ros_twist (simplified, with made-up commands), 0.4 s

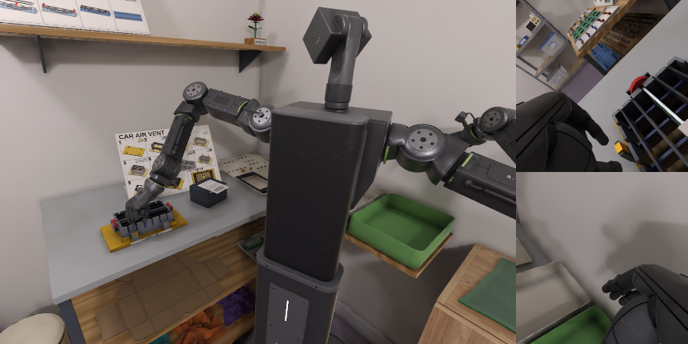R 324 -267 308, -11 51 -85, 98 18 -2, 81, tips 13 -10 103, 18 89 104, 3 90 105, -11 90 102, -24 88 86. L -217 516 78, -8 -1 -100, 93 -36 -7, 11, tips 12 -23 105, 12 -56 105, 6 -36 62, -8 -34 55, -18 -33 50. Base. Camera -657 -159 578, 81 44 -40, 49 -87 4

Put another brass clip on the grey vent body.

right_twist: {linear: {x: 0.001, y: -0.001, z: 0.000}, angular: {x: 0.00, y: 0.00, z: 0.00}}
right_gripper: {position: 0.081}
right_thumb: {thumb_x: 0.000, thumb_y: 0.000, thumb_z: 0.000}
right_index: {index_x: 0.000, index_y: 0.000, index_z: 0.000}
right_middle: {middle_x: 0.000, middle_y: 0.000, middle_z: 0.000}
right_ring: {ring_x: 0.000, ring_y: 0.000, ring_z: 0.000}
right_little: {little_x: 0.000, little_y: 0.000, little_z: 0.000}
left_twist: {linear: {x: 0.000, y: -0.002, z: 0.012}, angular: {x: 0.00, y: 0.00, z: 0.00}}
left_gripper: {position: 0.011}
left_thumb: {thumb_x: 0.000, thumb_y: 0.000, thumb_z: 0.000}
left_index: {index_x: 0.000, index_y: 0.000, index_z: 0.000}
left_middle: {middle_x: 0.000, middle_y: 0.000, middle_z: 0.000}
left_ring: {ring_x: 0.000, ring_y: 0.000, ring_z: 0.000}
left_little: {little_x: 0.000, little_y: 0.000, little_z: 0.000}
cmd_vel: {linear: {x: 0.000, y: 0.000}, angular: {z: 0.000}}
